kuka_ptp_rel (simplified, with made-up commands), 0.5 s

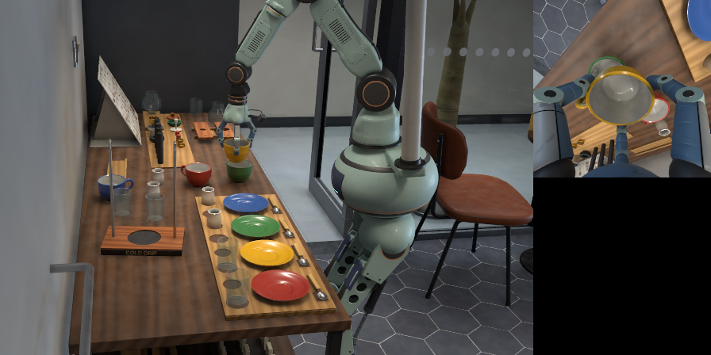R joints 16 27 118 2 29 -46, 404 -119 132, 0 -1 -100, 87 49 -1, 79, tips 0 -50 146, 40 22 146, -40 22 146. Torso joints 304. Base. Camera 499 1905 834, -9 -92 -37, -100 8 5

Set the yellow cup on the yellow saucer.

PTP_REL {A1 -16.63, A2 -2.15, A3 5.68, A4 -3.83, A5 -4.00, A6 13.95}
GRIP(64.1)
SET_index({index_x -1.2, index_y 0.2, index_z 0.0})
